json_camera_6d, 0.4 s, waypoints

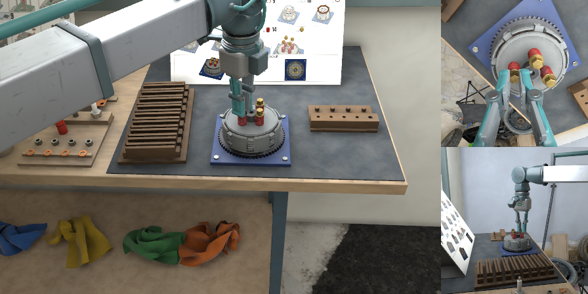R 42 -80 808, 5 74 67, 63 -54 56, 11. Base. Camera 581, -5 -75 -66
{"arm": {"position": [0.042, -0.080, 0.808], "rotation": [-0.776, -0.393, 0.493, 0.629, -0.540, 0.559], "gripper": 0.011}, "base": [0.000, 0.000, 0.000]}

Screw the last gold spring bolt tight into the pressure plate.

{"arm": {"position": [0.042, -0.079, 0.806], "rotation": [0.181, -0.658, 0.731, 0.982, 0.086, -0.166], "gripper": 0.000}, "base": [0.000, 0.000, 0.000]}
